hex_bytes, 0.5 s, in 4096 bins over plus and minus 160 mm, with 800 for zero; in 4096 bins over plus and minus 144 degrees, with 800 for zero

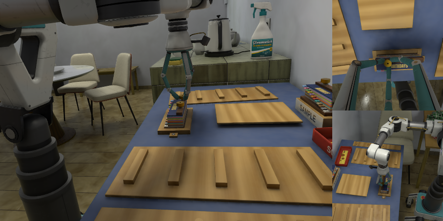R 35 208 751, 0 100 1, -66 0 -75, 18, tips 0 -15 199, 15 5 199, -10 10 198. Camera 1084, -3 32 95, 100 8 0

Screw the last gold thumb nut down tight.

8048047FA8018008A0FE08008267ED7BE8197E481C7D97EB
